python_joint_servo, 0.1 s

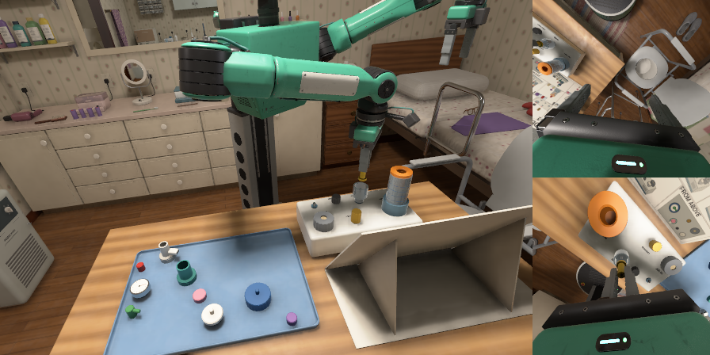R joints 102 32 -106 103 -82 78 46, 569 -118 195, 0 0 -100, 38 -93 0, 13. L joints 121 39 -102 92 -67 97 -128, 597 214 414, 0 0 -100, 0 100 0, 110. Torso joints 645. Base. Camera 928 -696 579, -69 49 -53, 62 78 -8
right.servo_j([1.785, 0.564, -1.855, 1.794, -1.430, 1.369, 0.802])
right.gripper.move(0.013)
left.servo_j([2.104, 0.685, -1.774, 1.601, -1.161, 1.699, -2.241])
left.gripper.move(0.110)
torso.move(0.645)
base.move(0.000, 0.000, 0.000)

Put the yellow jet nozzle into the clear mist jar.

right.servo_j([1.782, 0.566, -1.857, 1.797, -1.436, 1.365, 0.805])
right.gripper.move(0.009)
